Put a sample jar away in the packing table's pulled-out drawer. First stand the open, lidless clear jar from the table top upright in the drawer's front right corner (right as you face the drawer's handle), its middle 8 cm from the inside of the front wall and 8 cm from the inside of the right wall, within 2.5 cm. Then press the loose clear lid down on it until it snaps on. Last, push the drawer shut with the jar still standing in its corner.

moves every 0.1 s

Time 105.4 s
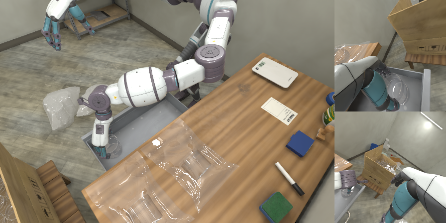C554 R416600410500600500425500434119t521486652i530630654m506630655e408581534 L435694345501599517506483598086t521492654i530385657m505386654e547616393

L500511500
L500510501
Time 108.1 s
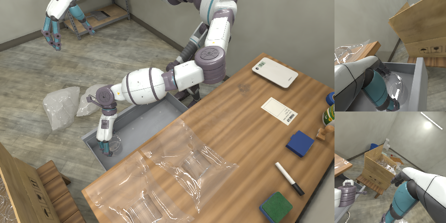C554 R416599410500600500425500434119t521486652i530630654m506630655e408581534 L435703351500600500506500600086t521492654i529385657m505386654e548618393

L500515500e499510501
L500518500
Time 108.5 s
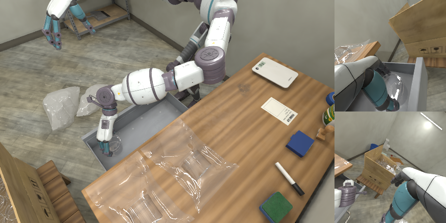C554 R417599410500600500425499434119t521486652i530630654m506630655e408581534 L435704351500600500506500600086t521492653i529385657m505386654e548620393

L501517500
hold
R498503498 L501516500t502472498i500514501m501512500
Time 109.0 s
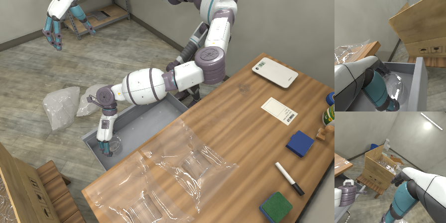C554 R417601411500600499426499433119t521486652i530630654m506630655e408582534 L435704351500600500506500600088t521493653i529385656m505385654e548619393

R502523507498495499500 L500503500m500500501
R505530513497493499500 Lt500501500i500500501m500499500
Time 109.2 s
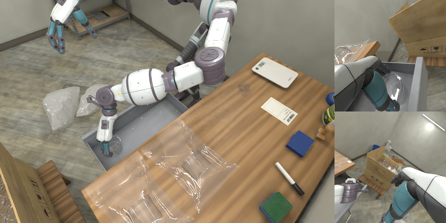C554 R417604411500600498428499431119t521486652i530630654m506630655e406584537 L435704351500600500506500600091t520495653i529383657m505384654e548619393

R508539518496490499500
R509545521495488498500 Lt500502500i500499499m500497499
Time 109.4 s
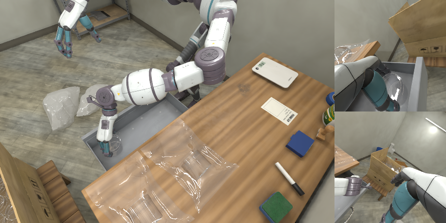C554 R419614416501600495434496425119t521486652i530630654m506630655e402590543 L435704351500600500506500600092t520495653i530382657m505384654e548619393

R509550523495487498500 Lt500508500i500494498m500494500
R509551523495487498500 Lt501515499i500489497m501493500
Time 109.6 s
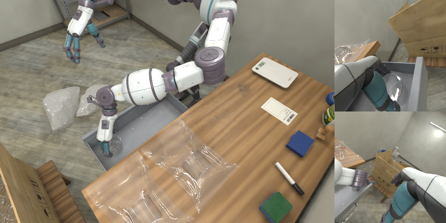C554 R421624421502600491442494419119t521486652i530630654m506630655e398598551 L435704351500600500506500600100t520501653i529382657m505380654e548619393

R509551522495487497500 Li500486496
R509551523496487497500 Lt501505500
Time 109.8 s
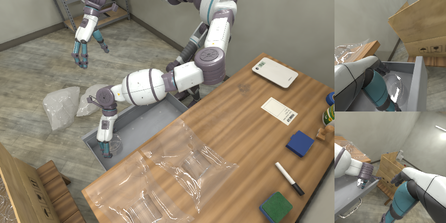C554 R423635425505599488449492414119t521486652i530630654m506630655e395606559 L435704351500600500506500600116t521510652i529371654m506377654e548619393

R510551523496488497500 Lt500499501i500496499
R510551523495488498500 L500499500
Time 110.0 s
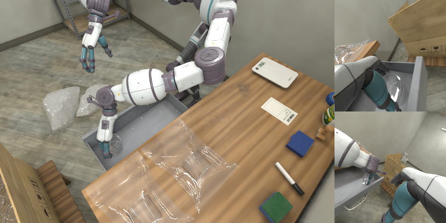C554 R424643429507599486455491411119t521486652i530630654m506630655e393614566 L435704351500600501506499600116t521509653i530369653m506376654e548619393

R509552523495487498500 L500496499i500501500
R509552523495487498500e499532540 L500490499
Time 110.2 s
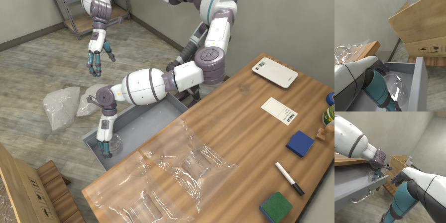C554 R427656435509598483466487407119t521486652i530630654m506630655e392622574 L435703351500600501506499600114t521508653i529370653m506376654e548619393

R509552522495487497500e501528539 L500481500m500500501
R510551521495487497500 L501473501t500502499m500497500
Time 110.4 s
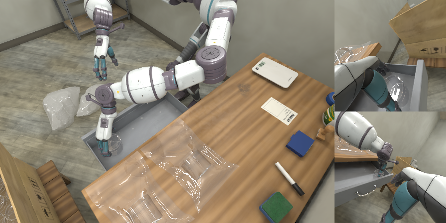C554 R429667439513597480474484405119t521486652i530630654m506630655e392628582 L435699351500600501506499600114t521508653i529370653m506376654e549617392

R509552518495487498500 L500463500t501505498m500494500
R510554514495488498500 L500457499t501506498m500494500e505481499
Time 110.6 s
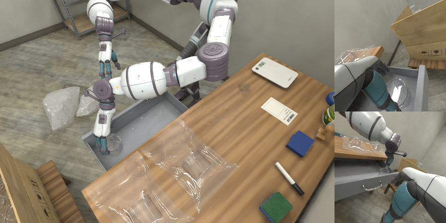C554 R431677443515596478483481403119t521486652i530630654m506630655e393634588 L435691351500600500506500600119t521511652i529370653m506372654e550614392

R510555508495488498500 L500452499e505480499
R510555502495488498500 L500450499t500502500e504479500
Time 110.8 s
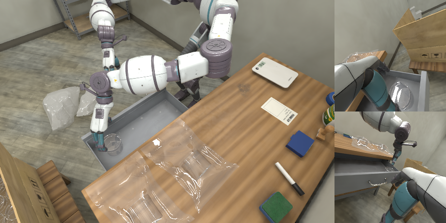C554 R433689444519595476491478403119t521486652i530630654m506630655e394639592 L436680351500600500506500600119t522514651i529370653m506370654e551609392

R510555495496490498500 L500451500e503480500
R510553490497492498500 L499453500
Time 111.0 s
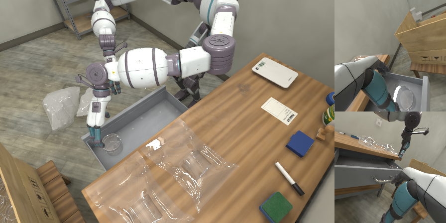C554 R436700442521594475498475403119t521486652i530630654m506630655e395644592 L436670351500600500506500600119t521514652i529370653m506370654e552605392

R513552485498496499500 L500461500
R514547482 L499466499
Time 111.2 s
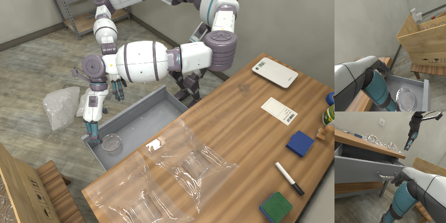C554 R438710439523594475500474403119t521486652i530630654m506630655e397650589 L435662351500600500506500600119t521514652i529370653m506370654e552601392

R518537480 L500478500
R518526480 L500486500
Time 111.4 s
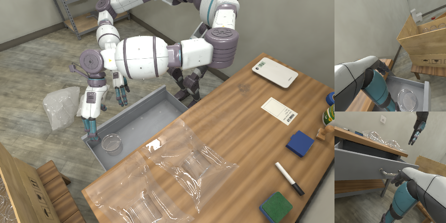C554 R442718435523594475500474403119t521486652i530630654m506630655e399656584 L435658351500600501506499600119t521514652i529370653m506370654e552598392

R514515483
R510508488 L500498499
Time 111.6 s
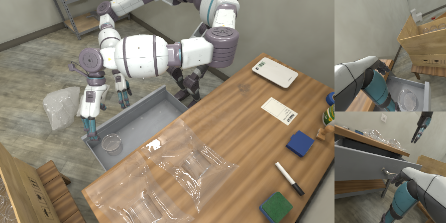C554 R445721432523594475500474403119t521486652i530630654m506630655e400660580 L435657351500600501506499600119t521514652i529370653m506370654e552598393

R505502493
hold
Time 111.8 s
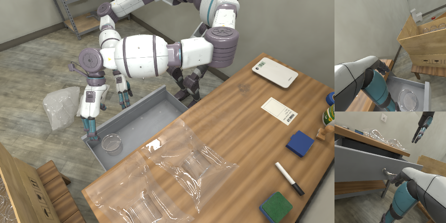C554 R446721431523594475500474403119t521486652i530630654m506630655e401661578 L435657351500600501506499600119t521514652i529370653m506370654e552597393

hold
hold
R502500497
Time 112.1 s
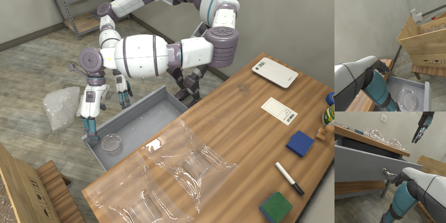C554 R446721431523594475500474403119t521486652i530630654m506630655e401661578 L435657351500600501506499600119t521514652i529370653m506370654e552597393

R505500494 L500500500
R511500488
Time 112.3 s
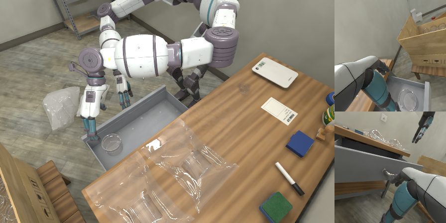C554 R447721430523594475500474403119t521486652i530630654m506630655e401662577 L435657351500600501506499600119t521514652i529370653m506370654e552597393

R515500483e504504480
R520500476e506506473
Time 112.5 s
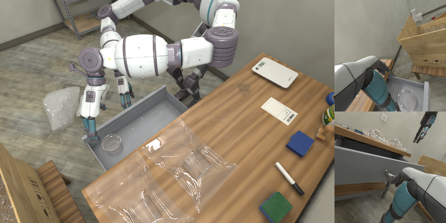C554 R450721427523594475499474403119t521486652i529628654m505629655e402663574 L435657351500600501506499600119t521514652i529370653m506370654e552597393

R526498469e509509466
R532499463i501503499e513513459
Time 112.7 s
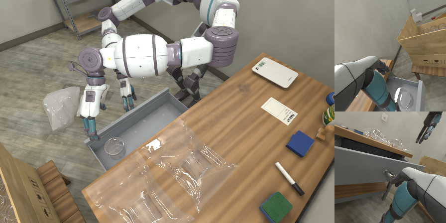C554 R455721421523594475499474403119t521486652i529627654m505629655e404665568 L435657351500600501506499600119t521514652i529370653m506370654e552597393

R535498459i501504499m501503500e516513455
R537498456e519513452
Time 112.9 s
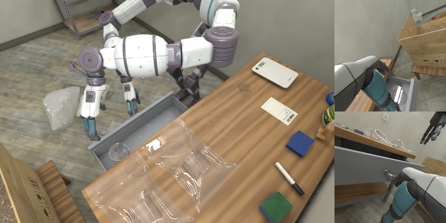C554 R460721415523594475499474403119t521486652i529627654m505629655e408668559 L435657351500600501506499600119t521514652i529370653m506370654e552597393

R537498455i501504499m501502499e521511451
R537498456i501504499e523510452
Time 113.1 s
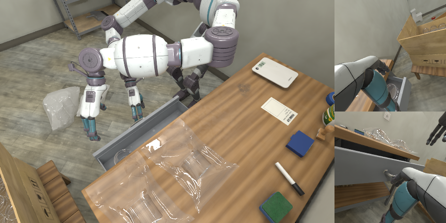C554 R469721405523594475499475403119t521486652i530628654m506629655e412670549 L435657351500600501506499600119t521514652i529370653m506370654e552597393

R537498456m501503499
R537498456i501504498
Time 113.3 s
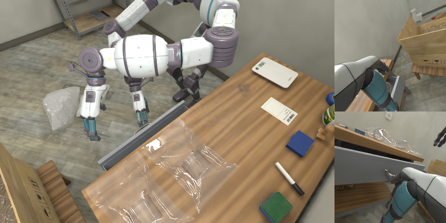C554 R477721396523594475499475403119t521486652i530629654m506629654e417672540 L435657351500600501506499600119t521514652i529370653m506370654e552597393

R536498457i501504499
R533498462
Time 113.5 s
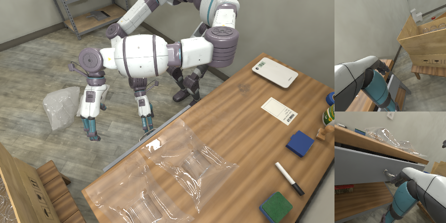C554 R484721388523594475499475403119t521486652i530629654m506629655e423673530 L435657351500600501506499600119t521514652i529370653m506370654e552597393

R529498466499499501500i500503499
R523498472
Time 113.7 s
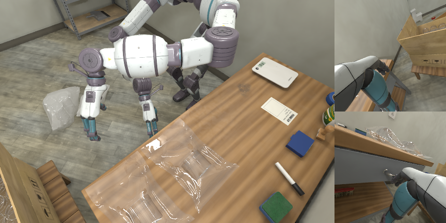C554 R490721381523594476500475403119t521486652i530629654m506631654e428673523 L435657351500600501506499600119t521514652i529370653m506370654e552597393

R518498478
R513498486
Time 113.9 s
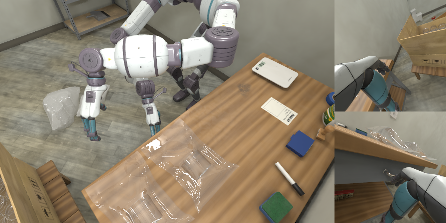C554 R494721377523594476500475403119t521486652i530630653m506631654e432673518 L435657351500600501506499600119t521514652i529370653m506370654e552597393

R509498491
Rm499500500
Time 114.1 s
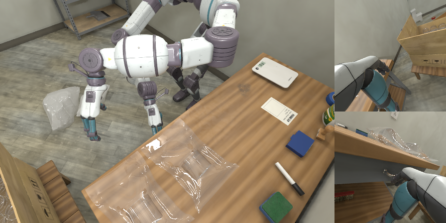C554 R497721374523594475500474403119t521486652i530631653m507632654e434673516 L435657351500600501506499600119t521514652i529370653m506370654e552597393

R500501498i500499500m499499500
Rm499498500
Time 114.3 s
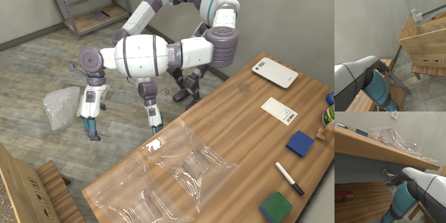C554 R497721373523594475500474403119t521486652i530631653m506632654e434673516 L436657351500600501506499600119t521514652i529370653m506370654e552597393

hold
R500500501
